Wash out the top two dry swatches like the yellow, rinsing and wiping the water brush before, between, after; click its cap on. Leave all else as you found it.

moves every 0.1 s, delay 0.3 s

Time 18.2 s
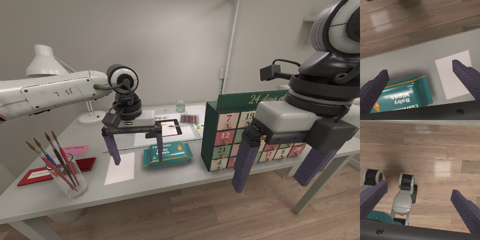C530 R545563296500600500599500511128e609489258 L465586331500600500401500489128e405524286 E494530

hold
R500498500 L500498500
R500494500e500494500 L500494500e500494500
R500489500e500488500 L500488500e500488500
R500484500e500483500 L500483500e500483500
R500479500e500480500 L500479500e500480500
R500474500e500478499 L500475500e500477500
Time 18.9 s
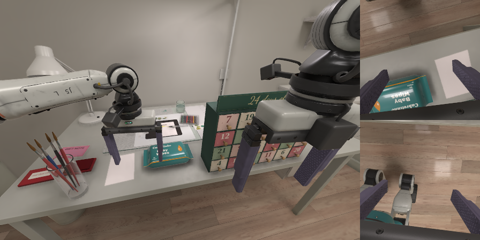C530 R545563296500600500599500511128e609490258 L465585331500600500401500489128e405525286 E494530

R500475500e500478499 L500476500e500477500
R500477500e500479500 L500477500e500478500
R500479500e500479500 L500479500e500479500
R500480500e500479500 L500480500e500480500
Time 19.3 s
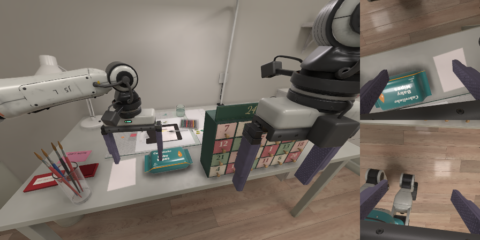C530 R545562296500600500599500511128e609490258 L465584331500600500401500489128e405525286 E494530

R500480500e500479500 L500480500e500480500
R500480500e500479500 L500479500e500479500
R500480500e500479500 L500479500e500479500
R500480500e500479500 L500480500e500479500
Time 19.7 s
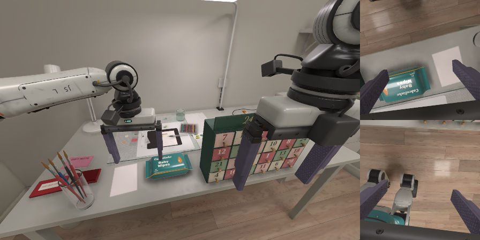C530 R545561296500600500599500511128e609490257 L465584331500600500401500489128e405525286 E494530

R500480500e500480500 L500481500e500480500
R500481500e500481500 L500481500e500481500
R500482500e500481500 L500481500e500481500
R500480500e500480500 L500480500e500480500
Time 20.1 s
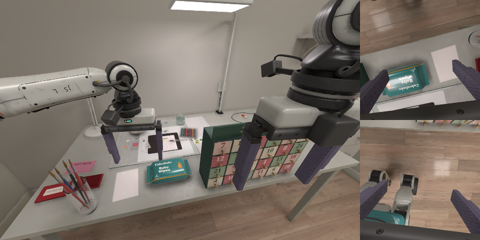C530 R545562296500600500599500511128e609490257 L465584331500600500401500489128e405525286 E494530

R500480500e500480500 L500480500e500480500
R500481500e500480500 L500481500e500481500
R500483500e500481501 L500483500e500482500
R500488500e501482502 L500488500e499484500
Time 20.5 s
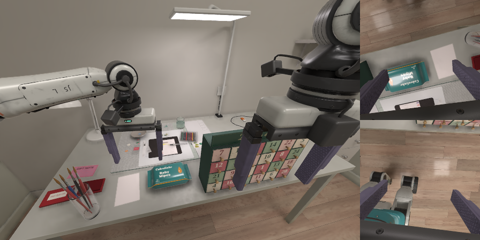C530 R545562296500600500599500511128e609490257 L465584331500600500401500489128e405525286 E494530

R500494500e501490501 L500494500e499491500
hold
hold
hold
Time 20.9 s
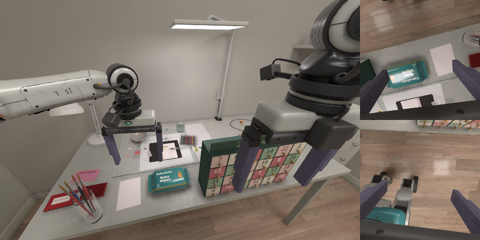C530 R545564296500600500599500511128e609490258 L465586331500600500401500489128e405525286 E494530

hold
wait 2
R502499501500501500500
R504498502501502501500
R506496503501503501500
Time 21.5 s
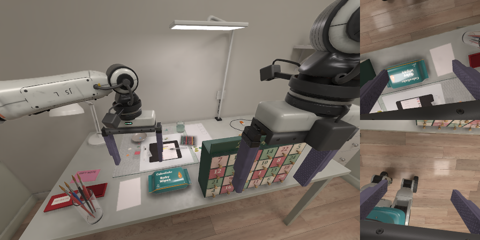C530 R545563296500600500599500511128e609489258 L465586331500600500401500489128e405524286 E494530

R509495504501504501500e506501491
R512494505502506502500e508502487
R514493506503507503500e511505485
R517493506503507503500e512507484
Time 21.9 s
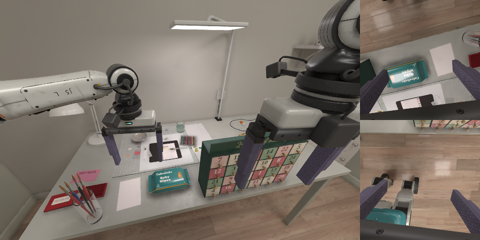C530 R547562297499600501600501507128e611490257 L465586331500600500401500489128e405524286 E494530

R519493506502508504500e513508483
R520493506502509505500e514511482
R521493506503510505500e515514481
R521494505502510506500e515516481
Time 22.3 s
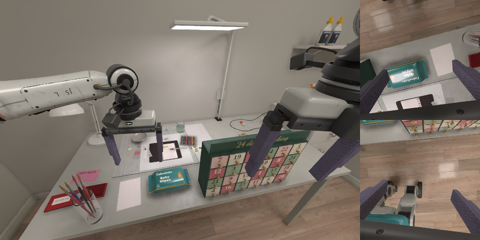C530 R554559300494600506600506497128e616492250 L465586331500600500401500489128e405524286 E494530

R521495504502510507500e516519482
R521497503502509508500e517523483
R519499503501508509500e516525485
R516501503500508509500e514526488
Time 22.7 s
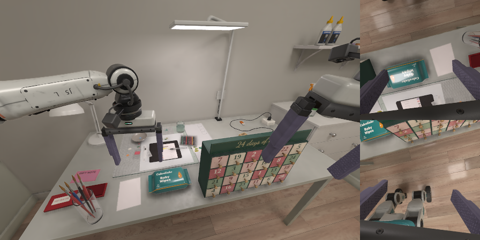C530 R563556302485598510597516482128e623498242 L465586331500600500401500489128e405524286 E494530

R513503503500507510500e514530491
R510505503500505510500e513532494
R506507503499503510500e511532499
R501509503498502510500e509533504
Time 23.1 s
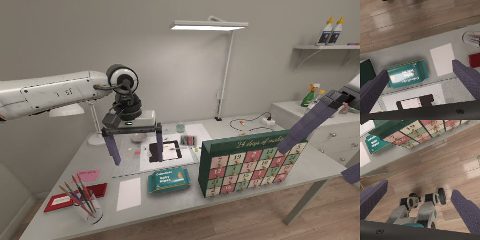C530 R571556303472595514590531470128e630510235 L465586331500600500401500489128e405524286 E494530

R496509504498500510500e507533509
R492509505498498509500e505531514
R488509506498496508500e504531519
R483509506498495507500e501527524
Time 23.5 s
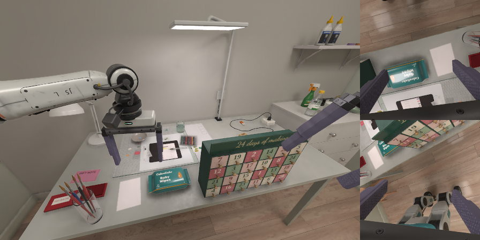C530 R572560305457589514583545466128e636526235 L465586331500600500401500489128e405524286 E494530

R479508506498493505500e497525528
R476507505498492503500e495519531 Le501499500
R475505505498491502500e494512533
R474503505499490500500e491507535
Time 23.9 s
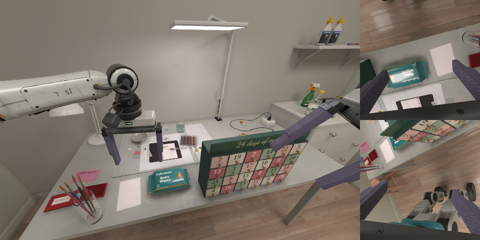C530 R566564308446584508579554470128e637539243 L465586331500600500401500489128e405524286 E494530

R474503505499490498500e489502535
R475502504500490496500e488497533
R477501502501490494500e487492531
R479501502501491493500e485487529 Le500500500
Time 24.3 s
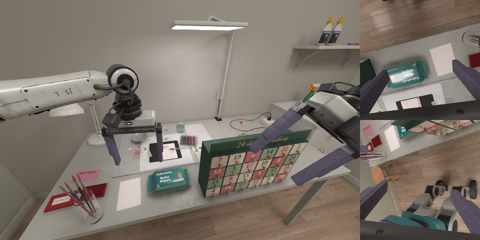C530 R555566310444583497582554480128e634545257 L465586331500600500401500489128e405524286 E494530

R482501502501492492500e484483526
R485500502502492490500e484482524
R488500502503493489500e484477520
R491500503503494489500e485477516
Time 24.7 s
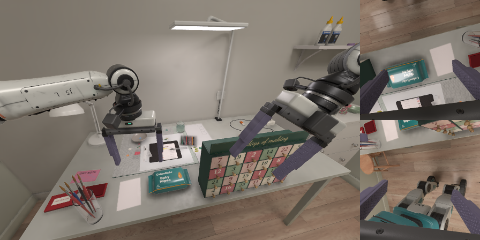C530 R545567311454588490589546493128e627542272 L465586331500600500401500489128e405524286 E494530

R494498503503495490500e485477513
R496498504504496490500e486477510
R498498504504497489500e486476508
R500498504504498490500e487478506
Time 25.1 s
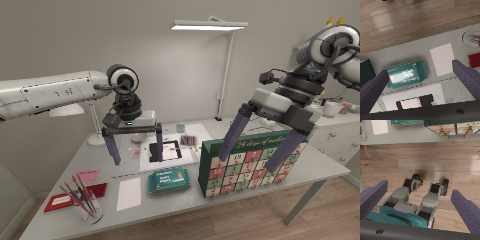C530 R540566312470595490595530504128e619532281 L465586331500600500401500489128e405524286 E494530

R501497504504499491500e488481504
R502497504503499492500e489482503
R503497504503499493500e491484501
R503497503503500494500e492487501
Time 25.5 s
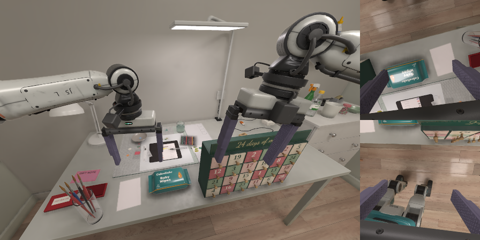C530 R539565314486599495599514510128e613522285 L465586331500600500401500489128e405524286 E494530

R502497502502500495500
R502498502501500496500e495492500
Re497494499
hold
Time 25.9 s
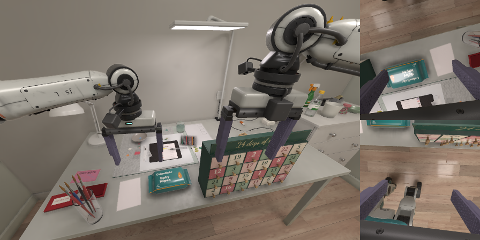C530 R540564315497600499599503511128e609515286 L465586331500600500401500489128e405524286 E494530

hold
R500500500
hold
hold
L500497496
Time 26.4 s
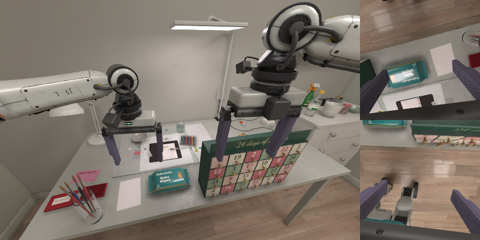C530 R541564316500600500599500511128e608513286 L465586331500600500401500489128e405524286 E494530

L501492491
L502484481
L503476470
L504472465
L504471464
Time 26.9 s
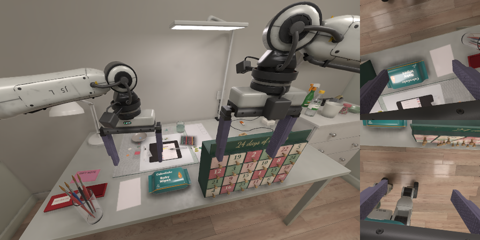C530 R541564316500600500599500511128e608513286 L465583328500600500401500489128e404523285 E494530

L503476469
L502483479
L501491488
hold
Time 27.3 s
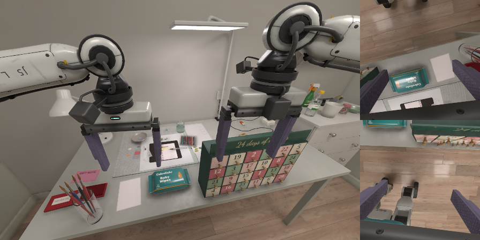C530 R541564316499600500599501511128e608513286 L467571313500600501401500489128e401517281 E494530

hold
hold
B500500496
B501500486
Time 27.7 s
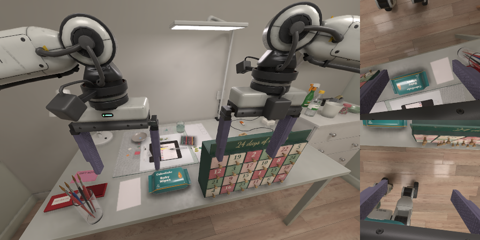C530 R541564316500600500599501511128e608513286 L467568309500600500401500489128e400515279 E494530

B503500473
R501500500 L502500501 B505500461
B506500450
R501500500 B506500440
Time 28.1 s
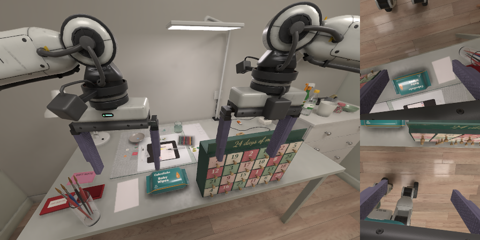C529 R541564316500600500599500511128e607513287 L467568309500600500401500489128e399515278 E494530

B507499433
B508499429
R501500500 L501500500 B508499427
B507500428
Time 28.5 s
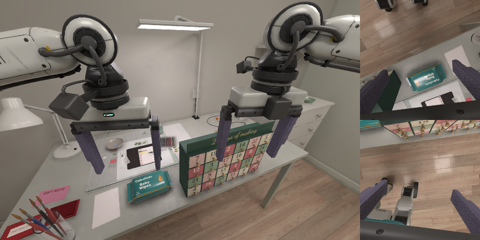C530 R541564316500600500599500511128e606513288 L468568309500600500401500489128e398515276 E494530

B507500432
B507500437
B506499445
R500501501500500499500 B505499456
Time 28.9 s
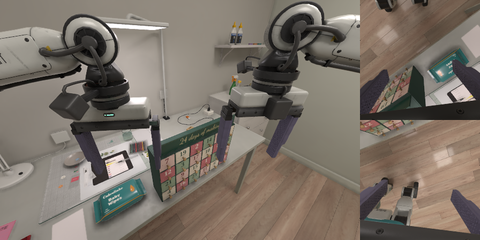C530 R541564315499600500599501511128e606513288 L468568309500600500401500489128e398515276 E494530

R500500500 B503500468
B502500480
R498499500 L498500500 B502500492
R498500500 L498500500 B509500499
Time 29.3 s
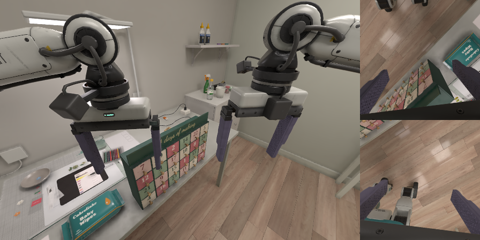C530 R541564316500600500599500511128e607513286 L468568309500600500401500489128e399515278 E494530

B521500501
B535500501
B546500500
B554500499
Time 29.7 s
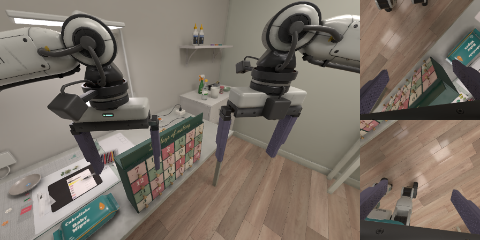C529 R541563316500600500599500511128e608513285 L467568309500600500401500489128e400515279 E494530

B558500499
B559500500
B555500500
B547500499
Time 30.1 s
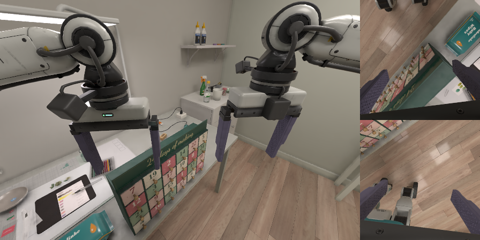C529 R541564316500600500599500511128e608513283 L467568309500600500401500489128e400515276 E494530

B537500499
B525500500
B511500501
B504500506
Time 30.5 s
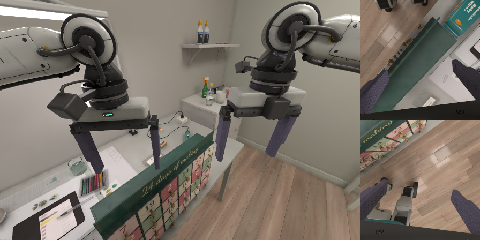C530 R541564315500600500599500511128e608513283 L467568309500600500401500489128e400515276 E494530

B506500518
L500500500 B513501533
B521501547
R498501503 L498501502 B526501557
